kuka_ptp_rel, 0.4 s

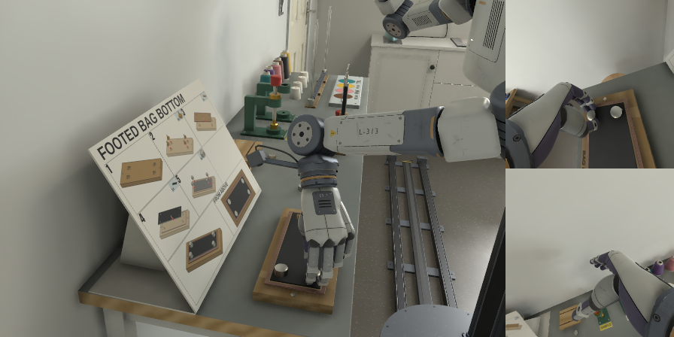R joints 39 64 4 116 -113 84 -91, 544 -362 459, 49 66 -57, 75 -65 -11, 96, tips 15 -12 123, 21 106 124, 4 106 125, -13 107 122, -28 104 102. L joints 63 55 -86 91 50 -101 139, 507 432 43, 0 0 -100, 19 -98 0, 18, tips 15 -30 124, 24 -62 125, 6 -63 126, -10 -40 66, -21 -39 60. Torso joints 781. Base. Camera 576 1036 515, 5 -90 -43, -100 -6 2

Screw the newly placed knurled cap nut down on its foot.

R: PTP_REL {A1 0.04, A2 -0.02, A3 -0.10, A4 -0.04, A5 -0.04, A6 -0.03, A7 0.00}
L: PTP_REL {A1 0.55, A2 13.42, A3 -6.71, A4 13.74, A5 -15.44, A6 28.74, A7 -33.18}
L: GRIP(0.1)
L: SET_thumb({thumb_x 0.5, thumb_y -7.8, thumb_z -3.1})
L: SET_index({index_x -1.0, index_y 2.8, index_z -1.0})
L: SET_middle({middle_x -1.5, middle_y 6.4, middle_z -2.0})
L: SET_ring({ring_x 0.0, ring_y 0.1, ring_z -2.7})
L: SET_little({little_x 0.7, little_y 0.0, little_z -3.1})
